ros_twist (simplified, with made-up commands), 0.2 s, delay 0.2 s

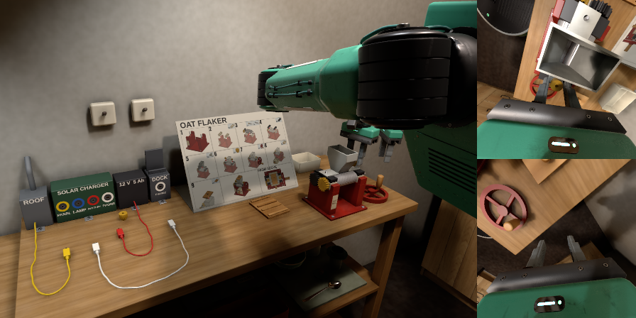R 670 -337 955, 1 0 -100, 94 -33 1, 46. L 567 -113 1010, -1 0 -100, 92 39 0, 30. Base. Camera -281 598 1447, 86 -31 -40, -32 -95 3

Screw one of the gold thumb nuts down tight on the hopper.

right_twist: {linear: {x: 0.000, y: 0.000, z: 0.000}, angular: {x: 0.00, y: 0.00, z: 0.00}}
right_gripper: {position: 0.046}
left_twist: {linear: {x: -0.002, y: -0.001, z: 0.001}, angular: {x: -0.02, y: -0.03, z: 2.10}}
left_gripper: {position: 0.030}
cmd_vel: {linear: {x: 0.000, y: 0.000}, angular: {z: 0.00}}
